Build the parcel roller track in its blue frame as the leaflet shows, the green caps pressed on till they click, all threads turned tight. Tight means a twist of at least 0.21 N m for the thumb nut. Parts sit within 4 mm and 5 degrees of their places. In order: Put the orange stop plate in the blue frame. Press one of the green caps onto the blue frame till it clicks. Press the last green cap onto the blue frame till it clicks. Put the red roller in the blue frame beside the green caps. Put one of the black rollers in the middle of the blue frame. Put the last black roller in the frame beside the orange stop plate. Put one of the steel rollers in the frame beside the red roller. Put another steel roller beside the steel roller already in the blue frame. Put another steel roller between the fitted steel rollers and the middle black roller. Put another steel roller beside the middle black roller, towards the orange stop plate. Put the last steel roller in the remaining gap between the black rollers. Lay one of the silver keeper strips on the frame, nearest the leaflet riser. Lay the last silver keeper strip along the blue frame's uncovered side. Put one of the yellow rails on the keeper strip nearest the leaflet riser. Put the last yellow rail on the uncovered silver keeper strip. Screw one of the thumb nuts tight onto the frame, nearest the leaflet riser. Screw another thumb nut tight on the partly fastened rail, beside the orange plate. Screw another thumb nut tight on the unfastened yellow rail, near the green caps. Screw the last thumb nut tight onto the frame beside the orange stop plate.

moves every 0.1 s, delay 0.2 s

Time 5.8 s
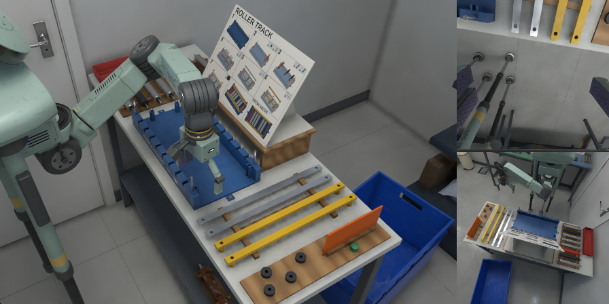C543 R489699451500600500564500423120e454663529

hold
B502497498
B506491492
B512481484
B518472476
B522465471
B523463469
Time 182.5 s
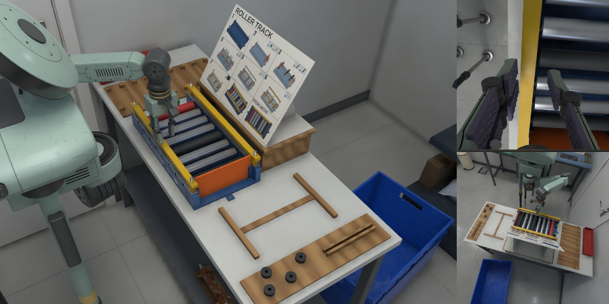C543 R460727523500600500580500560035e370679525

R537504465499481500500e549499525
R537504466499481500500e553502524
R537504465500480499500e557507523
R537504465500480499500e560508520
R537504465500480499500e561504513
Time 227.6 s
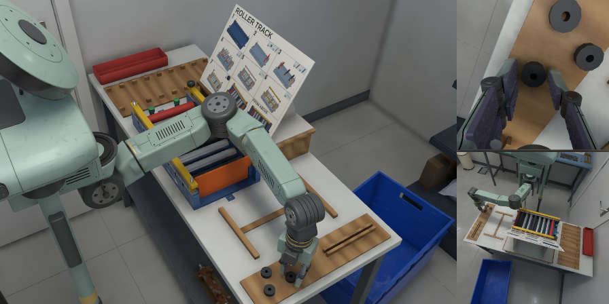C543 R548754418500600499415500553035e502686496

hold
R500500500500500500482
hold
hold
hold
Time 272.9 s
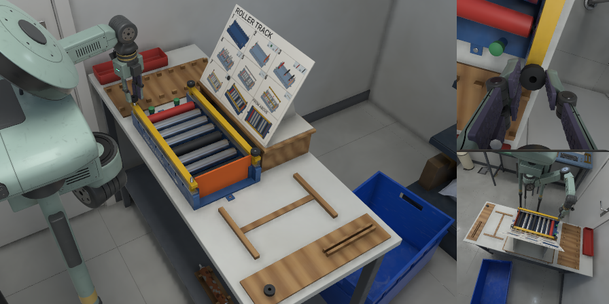C543 R427728574500600500433500426027e360678514

R500503500
R500505500
R500506500
R500505500
hold
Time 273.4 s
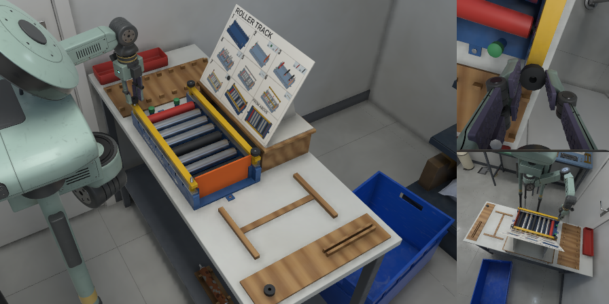C543 R426729574500600501433500426027e359678514

hold
R500500500
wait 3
R500501500500521500505
R500502500500543500500
R501502501500554500500
R501502500500555500500
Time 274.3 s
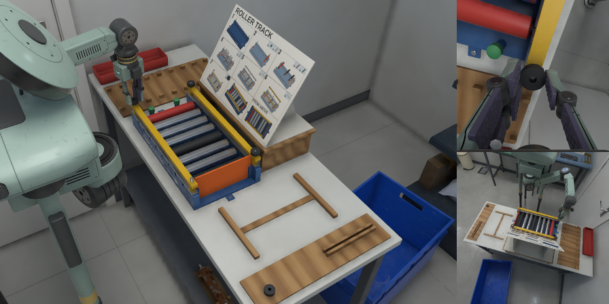C543 R426730574500600500426500433027e359679515

R501502500500555500500
R501502500500555500500e500507503
R501502500500556500500e500500500
R501502500500556500500
R501502500500555501500e501503502
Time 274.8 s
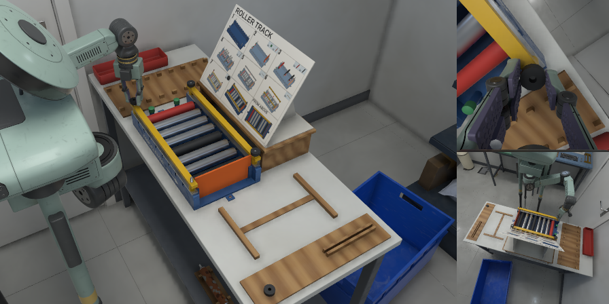C543 R427730574500600501402500522027e358686517

R501501500500556501500e501498500
R501501500500556500500
R501501500500555500500e500500500
R501501500500554500500e500497499
R501501500500555501500
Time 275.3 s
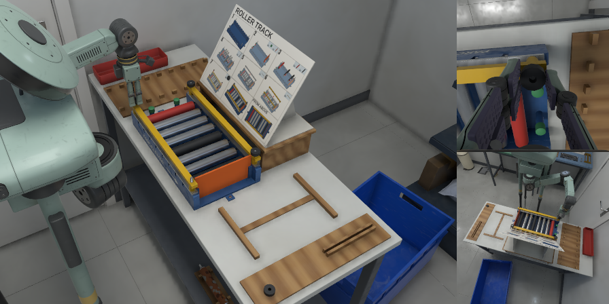C543 R427730574500600501465499594027e358687517

R501501500500555501500e500502501
R500501499500556500500e500498499
R500501499500554500500
R500501500500554500500e500500500
R500501500500555501500e500497499
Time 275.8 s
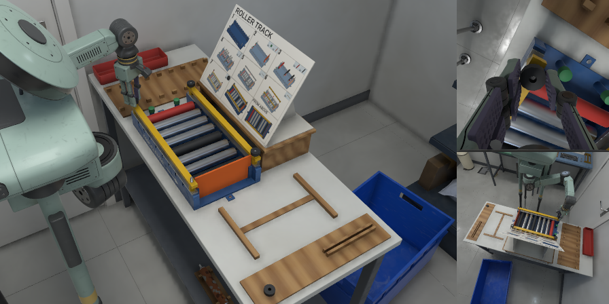C543 R427730574500600501550500587027e358686517

R500501500500556501500
R500501500500554501500e500500500
R500501500499554500500e501496499
R500501500499555501500
R500501500500552501500
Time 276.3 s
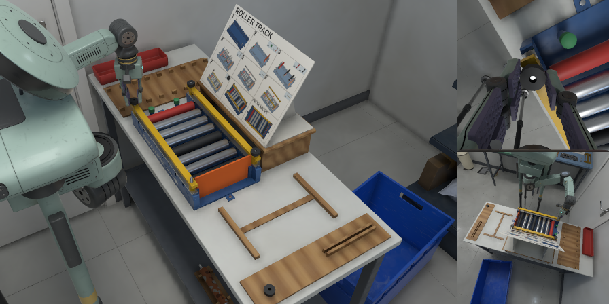C543 R427730574500600501600500498027e358687517

R500500500500533500500
R500500500500513500500
hold
hold
R500500500500477500510
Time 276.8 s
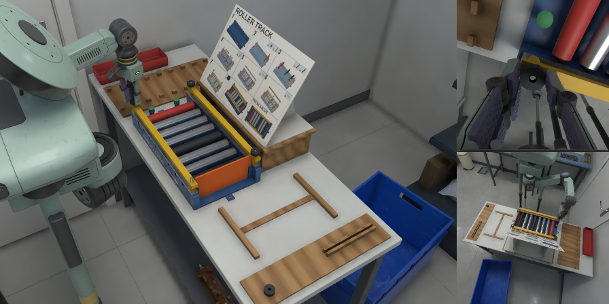C543 R426730574500600500576500435027e358689518

R501500500500454500507
R501500500500443500500
R500500501500442500500e501482494
R499500500500442499500
R500500500501442499500
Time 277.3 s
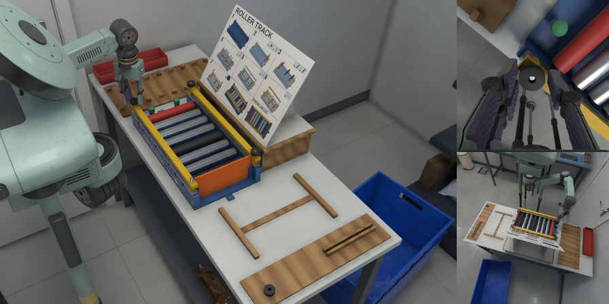C543 R427730574500600500598500480034e359685517

R500500500500441500500
R500499500500442500500e502493498
R500500500500442499500
R500500500500442499500e499501500
R500500500500442500500e500501501
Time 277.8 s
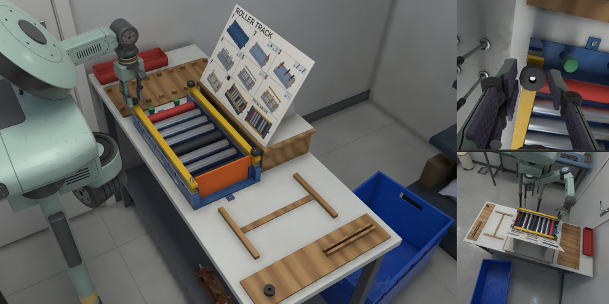C543 R427730574499600500567500574034e360678514

R500500500500442500500e500500500
R500500500500442500500e499502500
R500499500500442500500
R500500500500443500500e499503501
R499500500500442500500
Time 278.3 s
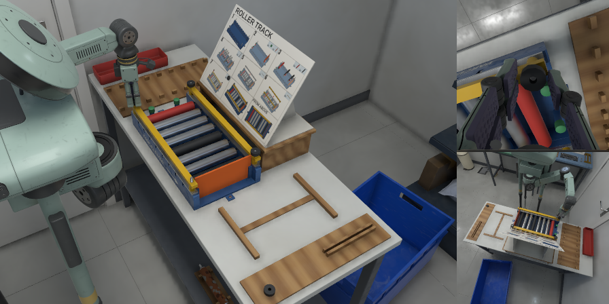C543 R427730574500600500470500596034e359678514

R500501500501442500500e500503501
R500500500501442500500e500501500
R501500500500441499500e500501500
R500500500500443499500e500502501
R500500500500442500500
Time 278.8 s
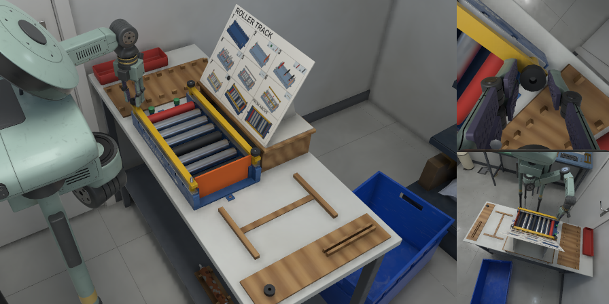C543 R427731574500600501403500524034e359678514

R500500500500442500500e500503502
R500500500500442500500
R500501500500442499500e499503501
R499500500500443500500e500502501
R500500500500442500500e500500500
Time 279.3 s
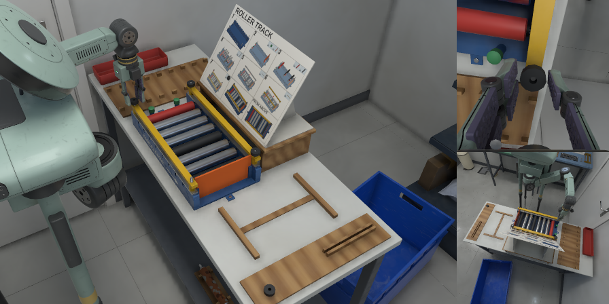C543 R427730574500600501430500429034e359677514

R500500500500442500500e500502501
R500500500500451500488
R500500500500488500500
R500500500500530500500
R500500500500554500500e497520507
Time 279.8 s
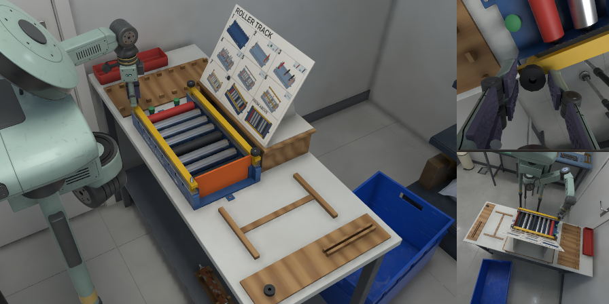C543 R427731574500600500521500402034e359678514

R500500500500559500500
R500500500500559500500
R500500500500558500500
R500500500500558500500e500503501
R500500500500558501500
